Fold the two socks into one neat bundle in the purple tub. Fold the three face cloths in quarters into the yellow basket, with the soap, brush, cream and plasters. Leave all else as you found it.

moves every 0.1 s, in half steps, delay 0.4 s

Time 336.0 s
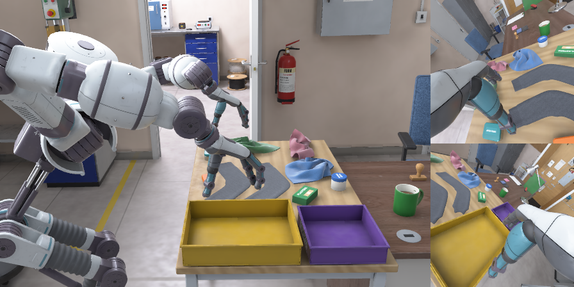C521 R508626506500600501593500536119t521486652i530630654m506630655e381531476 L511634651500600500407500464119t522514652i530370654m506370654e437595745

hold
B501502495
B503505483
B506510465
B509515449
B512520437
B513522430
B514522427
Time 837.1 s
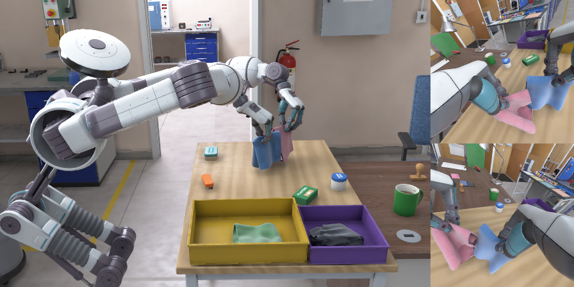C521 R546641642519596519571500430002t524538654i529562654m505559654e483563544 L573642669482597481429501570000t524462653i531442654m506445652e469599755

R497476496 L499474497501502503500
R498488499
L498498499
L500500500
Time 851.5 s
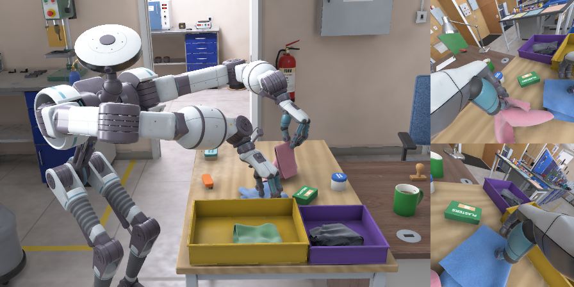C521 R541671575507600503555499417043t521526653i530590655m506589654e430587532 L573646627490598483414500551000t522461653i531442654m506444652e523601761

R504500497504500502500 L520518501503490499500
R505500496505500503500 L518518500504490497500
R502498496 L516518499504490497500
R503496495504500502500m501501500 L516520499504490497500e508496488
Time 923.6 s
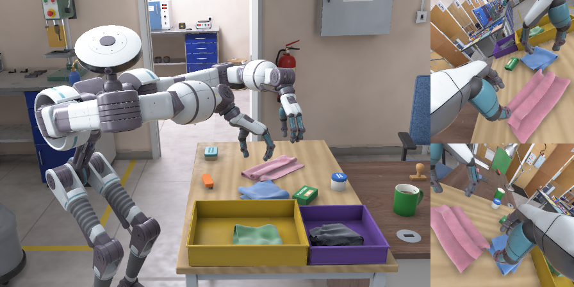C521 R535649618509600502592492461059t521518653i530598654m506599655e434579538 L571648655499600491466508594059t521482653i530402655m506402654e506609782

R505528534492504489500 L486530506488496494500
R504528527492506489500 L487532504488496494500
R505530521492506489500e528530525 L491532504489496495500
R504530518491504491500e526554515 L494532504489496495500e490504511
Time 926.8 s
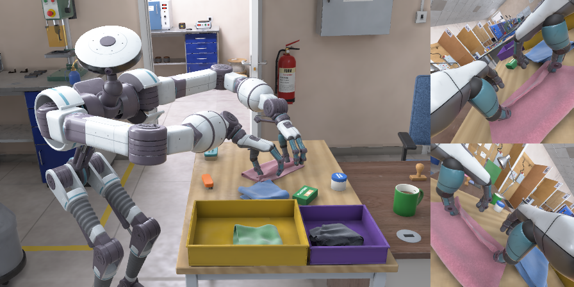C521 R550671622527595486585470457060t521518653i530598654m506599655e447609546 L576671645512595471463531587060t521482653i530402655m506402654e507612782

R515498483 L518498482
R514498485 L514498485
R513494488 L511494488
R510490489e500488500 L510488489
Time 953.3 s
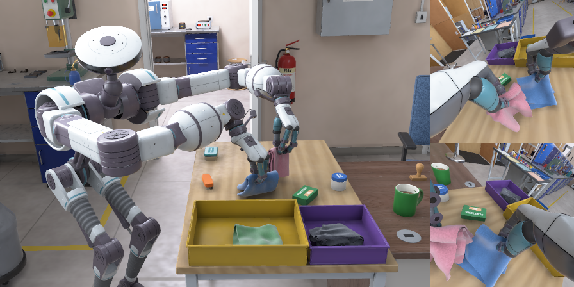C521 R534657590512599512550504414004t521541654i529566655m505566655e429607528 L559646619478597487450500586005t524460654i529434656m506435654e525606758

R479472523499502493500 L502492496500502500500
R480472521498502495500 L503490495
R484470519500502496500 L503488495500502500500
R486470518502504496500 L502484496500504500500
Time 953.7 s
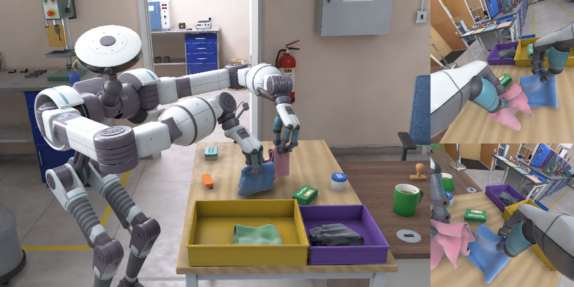C521 R530652594517598512550502414004t522541654i532566655m505566655e428604527 L559645619478597488450500586005t524460654i529434656m506435654e525606757

R488466514501506498500m502487494 L500478496500506500500
R492464512e505476507 L501472494500506500500
R495466509501504498500e504474506 L503470495500504500500
R496468507501504498500t503531488e501458507 L503470495499504502500
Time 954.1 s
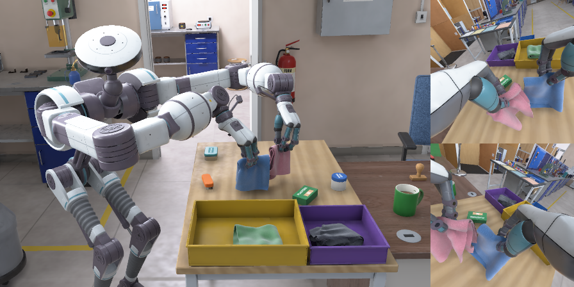C521 R527646598521597512549500413004t522541654i532566655m505566656e428602527 L559643618478597488451500587005t524460654i529434656m506435653e525605756

R495476506500504500500e499456506 L500472496
R498478504e497458505 L501478498500504500500
R499490502500502500500e498476504 L500488500
hold
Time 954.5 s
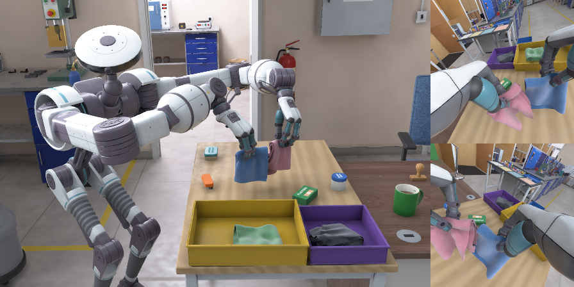C521 R526638600523597511546500411004t522541654i532566655m506566656e428596528 L560637617477596488455500589005t524460654i529434656m506435653e526604754

hold
hold
hold
hold
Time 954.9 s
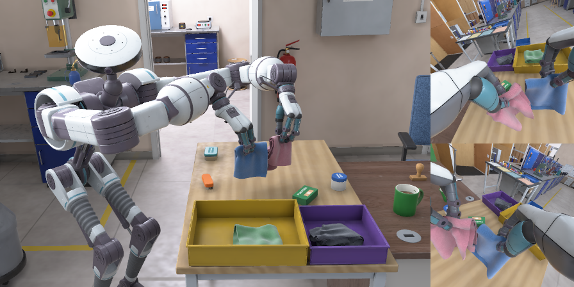C521 R525636600523597511544500410004t522541654i532566655m506566656e428590529 L560634617477597488456500590005t525460654i529434656m506435653e527603754

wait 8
L499498497
R498496495 L499494493
R496490487498502499500 L497490483498502499500
R493484478496504498500 L496486473498504499500
R490480475496506498500 L494482468496506498500
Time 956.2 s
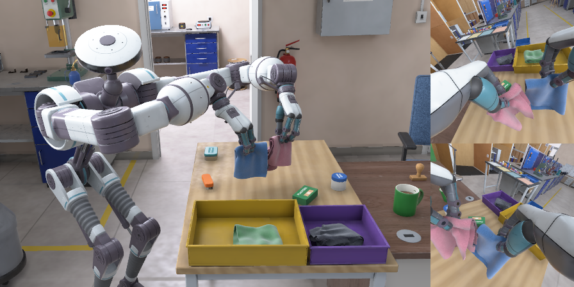C521 R526636600523597511544500410004t522541654i532566655m506566656e428590529 L560634617477597488456500590005t525460654i529434656m506435653e527603753

R491478469496506498500 L493478461496508498500
R489476465495508497500e480478487 L491474455495508497500
R488476462495508497500e473456491 L491474451495508497500
R488476462495508497500e471444494 L491478453495508497500
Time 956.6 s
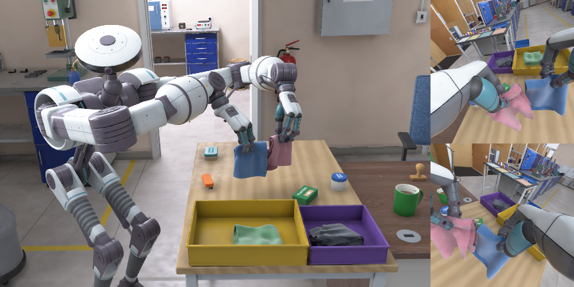C521 R524634596524597509542498409004t522541654i532566655m506566656e426589528 L559632612477597488458502591005t525460654i529434656m506435653e528602750

R488478462495508497500e472456493 L491480453495506497500
R488482462495508497500e476476490 L489484452494506499500
R486490461494508499500e478490486 L489490452494508499500
R487492460494508499500e478492486 L490494450495508497500
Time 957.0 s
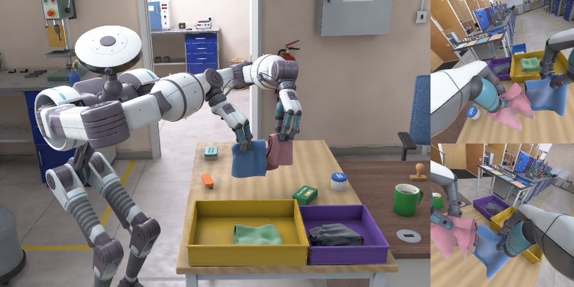C521 R522629588526596504537494407004t522542654i532566655m506566656e421582526 L557627602478596486463505593005t525460654i529434656m506435653e532601742

R486496461494508499500e481496488 L490494450493508496500
R485496463492508498500e480494487 L489496452492508498500
R483496462492508498500e482494491 L489496452492508498500
R483498462492508498500e480494490 L487498451492508498500
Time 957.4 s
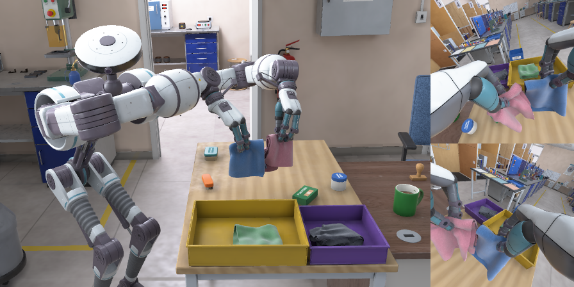C521 R520626580528596499532490406004t521542653i532566655m506566656e416578523 L555624592478596483468509594005t525460654i529434656m506435653e534600735

R483500462492508498500e479492489 L485498450492508498500
R483498462492508498500e474472494 L485498450492508498500
R483496462492508498500e475458501 L484498452492508498500
R481496463492510498500e478466500 L482500451492510498500
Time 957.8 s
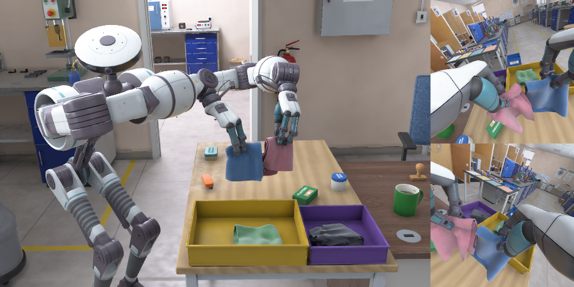C521 R516626571529595492526484405004t521542653i532566655m506566656e412577521 L552623581479595479474515595004t525459654i529434656m506435654e536601727

R481498461492510498500e479484494 L485498450492510498500
R482500460493508501500e479492492 L484500447491508500500
R482500460493508501500 L484500447491508500500
R481498461492508498500 L485500450492508498500
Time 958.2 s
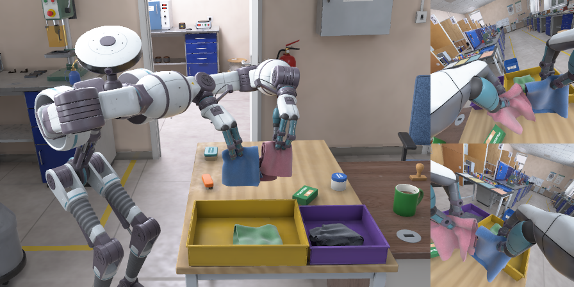C521 R513625564529594486521479404004t521542653i532566655m506566656e407571520 L549623572478595476479520596004t526459654i529434656m506435654e538601719

R481500461492508498500 L484498452490508497500
R482500460492508498500 L485500450492508498500
R484500461492510498500e483496494 L483500449492508498500e502506456
R485502459492510498500e483494494 L486500448492508498500e502504461
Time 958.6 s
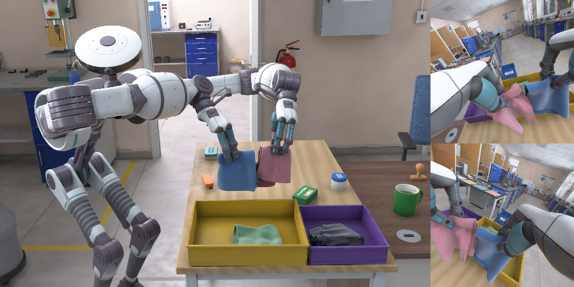C521 R509625556529593479515474405003t521542653i532566655m506567656e403571518 L546623561477593472485525596004t526459654i529434656m506435654e539603711

R485500459491508500500e481494493 L487500451492506498500
R485500459491506500500e480502490 L487502451492506498500
R486500457491504500500e478498491 L486500448491506500500
R486504457491504500500 L486504448491504500500
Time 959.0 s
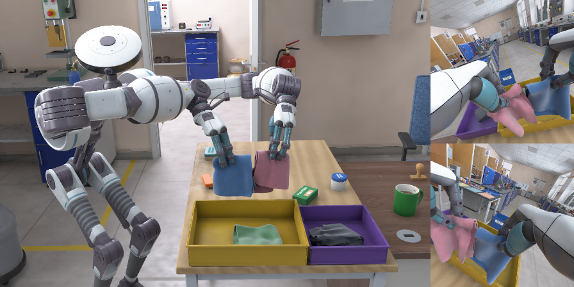C521 R505625546529592472508468405003t521542653i532566655m506567657e399570516 L543623549477592468491531595004t526459654i529433656m506435654e540605702

R486502457492504498500 L488504449491504500500
R488504458492504498500 L487504451489504499500
R487504455491506500500e479498492 L487504451491504500500
R487506455491506500500 L487506451492504498500
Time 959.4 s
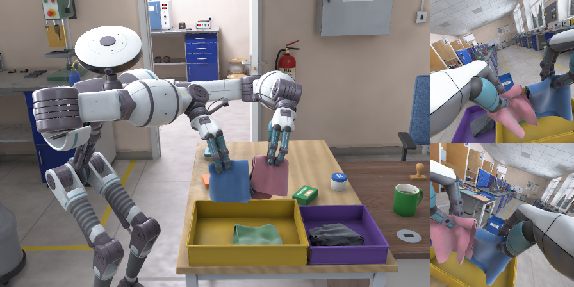C521 R503625538528590466506464407003t521542653i532566655m506567657e394570514 L540623540476590464494535593004t526459654i529433656m506435654e540607693

R489506456491504500500t504530489 L488506449492504498500
R489508456491504500500 L490506450491504500500e494514459
R488506453491504500500 L488506449491504500500e493514456
R488506453492504498500 L489506452491504500500e492516458
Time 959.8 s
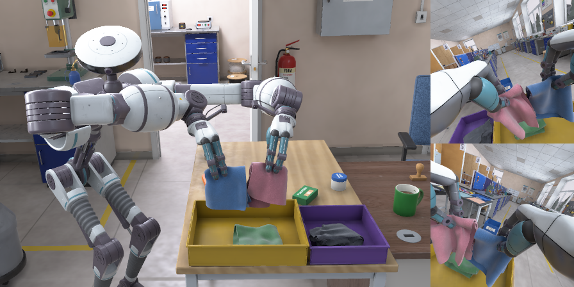C521 R500626528527588460502458409003t520543653i532566655m506567657e390571513 L537624528475588459498541591004t526458654i529433656m506435654e539610685

R490506459494504499500 L490508454491504500500e492516458
R491506464494504499500 L491506460492504498500e492516462
R494504472494504499500 L493506470494502499500
R495504479496502500500 L493504478496502500500
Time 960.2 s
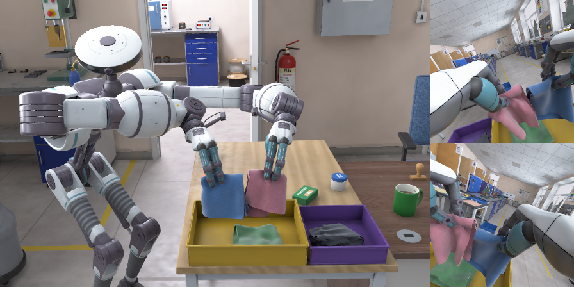C521 R498627518526585455500453412003t520543653i532566655m506567657e386572511 L535625518473585456500546589004t526458654i529433656m506435654e538613676

R496502489 L499500488
hold
hold
hold
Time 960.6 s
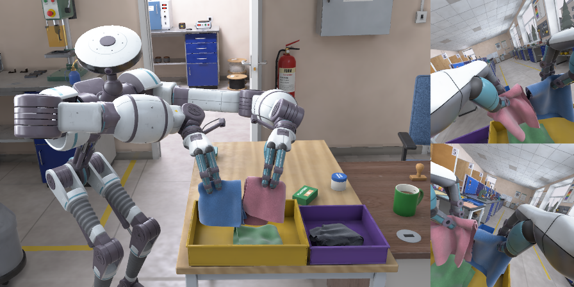C521 R496628513525584452498450413003t520543653i532566655m506567657e384573510 L534626512473584453502549587004t527458654i529433656m506435654e536616670

hold
hold
hold
hold
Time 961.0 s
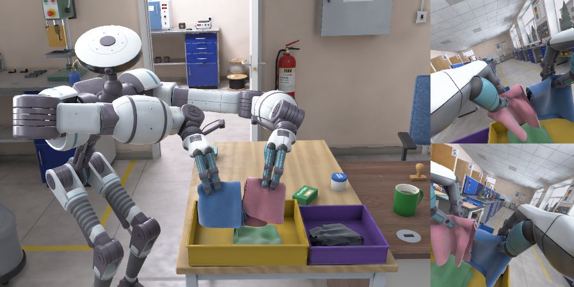C521 R496628513525584451498450413003t520543653i532566655m506567657e384573510 L534626511473584453502549587004t527458654i529433656m506435654e536616669

hold
hold
hold
hold
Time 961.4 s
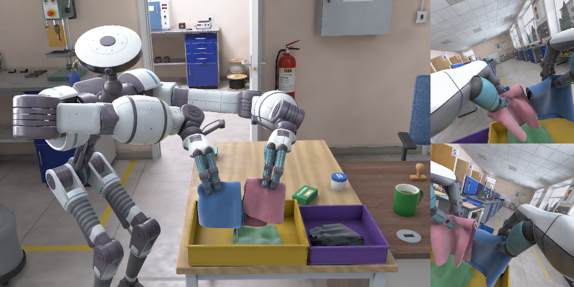C521 R496628512525584451498450413003t520543653i532566655m506567657e384573510 L534626511473584453502549587004t527458654i529433656m506435654e536616669

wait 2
R500504496 L499502497
R500506491499502502500 L499504493503500499500
R500512487 L497508487507500499500
R501514485499502502500 L497510483509500500500
R500518482499502502500e502500501 L500512482510500498500
R500518482500502504500e503504499 L498514481512500499500
R501520485e503506499 L498514481512500499500
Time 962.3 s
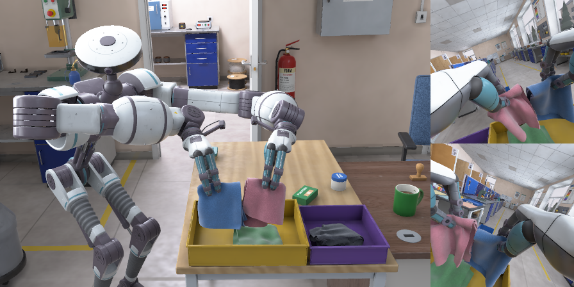C521 R496629511524584451498450413003t520543653i532566655m506567657e384574509 L534627511473585454502548588004t527458654i529433656m506435654e536615667

R502522483501502503500 L498512481512500499500
R501524485498502504500 L498516481513500497500
R501522485500502504500 L500514482513500497500
R500526487500502504500 L498518481512502499500
